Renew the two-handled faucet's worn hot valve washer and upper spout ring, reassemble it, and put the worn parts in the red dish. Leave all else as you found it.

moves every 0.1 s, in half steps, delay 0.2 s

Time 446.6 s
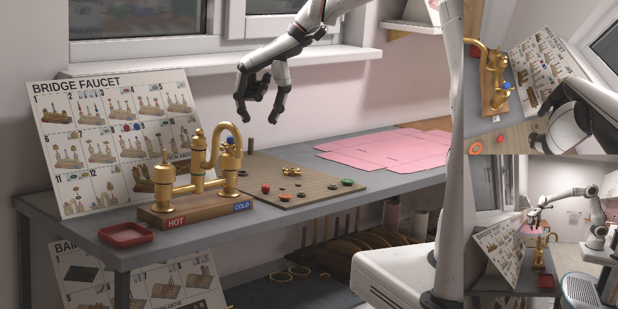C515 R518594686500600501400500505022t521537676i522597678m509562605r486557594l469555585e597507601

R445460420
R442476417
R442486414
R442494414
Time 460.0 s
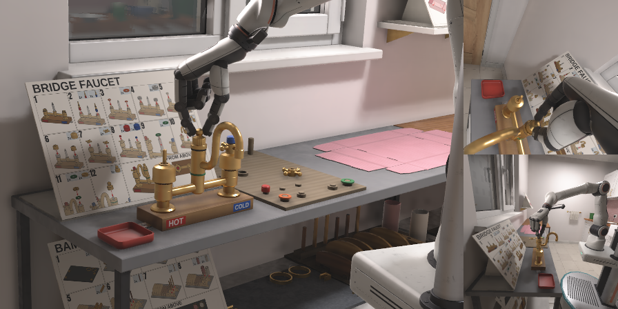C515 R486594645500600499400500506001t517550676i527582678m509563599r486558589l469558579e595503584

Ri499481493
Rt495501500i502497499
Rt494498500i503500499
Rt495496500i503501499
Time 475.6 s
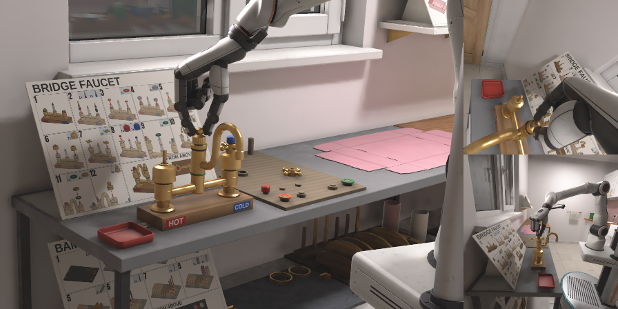C515 R486594645500600499400500506000t514552676i530581678m509563600r486558589l469558579e595503584

Rt496502500i502496500
Rt495499500i504499499
Rt495498500i504501499
Rt499496500i500503499
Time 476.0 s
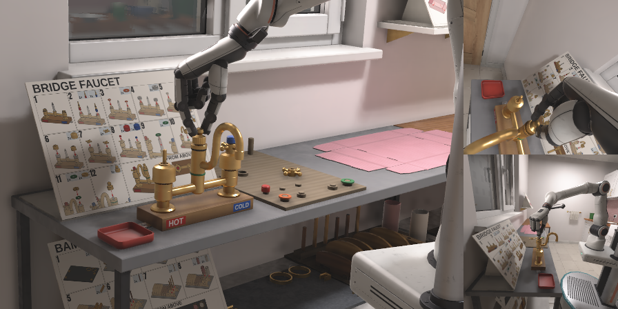C515 R486593644500600499400500506000t510555677i535578679m509563600r486558589l469558579e595503584

Rt505493500i494506500
Rt512492500i489507500
Rt514494500i488505500
Rt509500499i492500499
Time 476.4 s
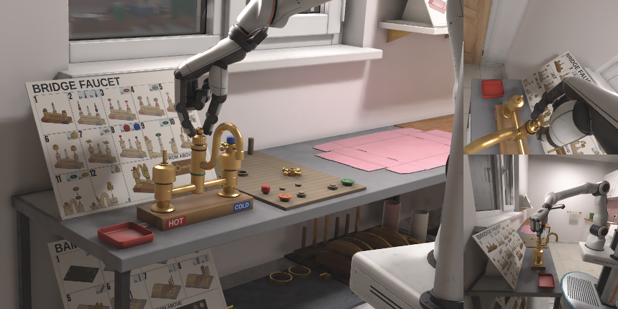C515 R486594645500600499400500506001t508550677i535582678m509563600r486558589l469558579e595503584

Rt505509498i497491498
Rt503517496i501483496
Rt502519495i502482495
Rt498518495i503482494
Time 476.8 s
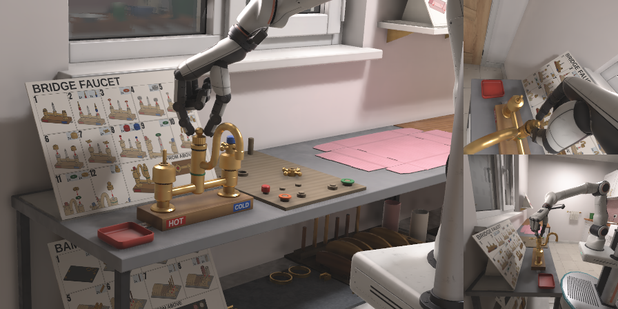C515 R486594645500600499400500506004t521548676i523583677m509563600r486558589l469558579e595503584

hold
Rt498519495i504482494
Ri505482494
Rt499520495
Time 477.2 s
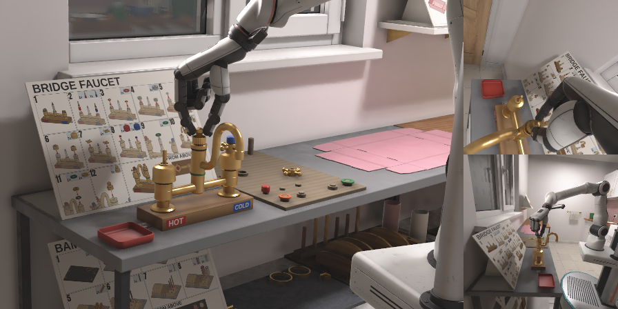C515 R486594645500600499400500506003t519549676i523582678m509563600r486558589l469558579e595503584

Rt500521495i503481493
Ri501481494
Rt503520496i500481494
Rt505519496i499481494
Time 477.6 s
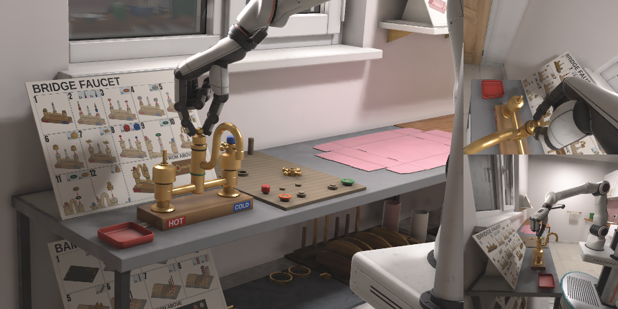C515 R486594644500600499400500506000t513552676i531581678m509563600r486558589l469558579e595503584

Rt496501500i504498499
Rt495498500i505501499
Rt496496500i502502499
Rt503493500i497505500
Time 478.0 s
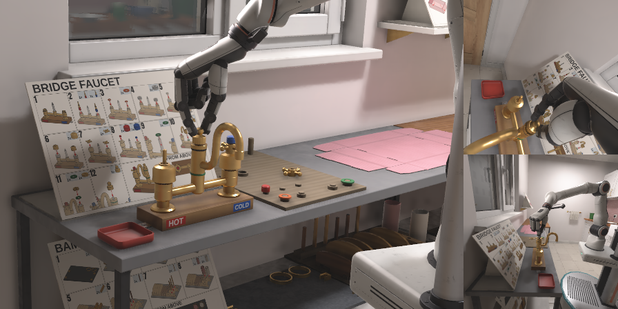C515 R486593644500600499400500506000t509555677i535578678m509563600r486558589l469558579e595503584

Rt509492500i490507500
Rt513493500i487506500
Rt511497500i490502500
Rt507505499i496495499
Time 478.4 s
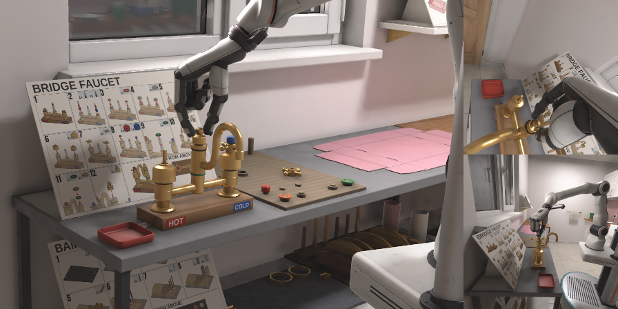C515 R486594645500600499400500506006t513547677i530585678m509563600r486558589l469558579e595503584

Rt504514497i500486497
Rt503519495i502482495
Rt498518495i502482494
Ri503482494
